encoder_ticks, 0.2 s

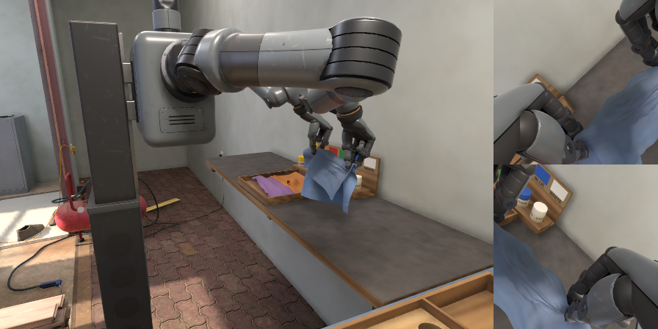R joints 57 77 -68 132 53 -65 68, 509 -154 1002, -15 0 -99, 98 15 -15, 0, tips 15 40 125, 24 54 125, 6 53 126, -14 43 56. L joints 86 55 -93 125 54 -65 91, 507 6 1009, -13 -2 -99, -98 16 13, 0, tips 17 -38 124, 24 -51 125, 6 -49 125, -14 -43 56. Torso joints 710. Base. Camera -77 -822 1218, 36 90 -25, 93 -38 -1
2695,2923,1272,3555,2653,1303,2823,0,15,40,125,24,54,125,6,53,126,-14,43,56,3030,2676,991,3475,2659,1308,3086,0,17,-38,124,24,-51,125,6,-49,125,-14,-43,56,710,0,0,2048

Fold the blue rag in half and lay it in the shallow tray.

2716,2831,1261,3537,2622,1244,2871,0,19,66,115,23,42,121,6,41,120,-13,43,56,3008,2766,989,3516,2653,1335,3035,0,19,-61,115,23,-38,119,6,-39,119,-13,-42,57,710,0,0,2048
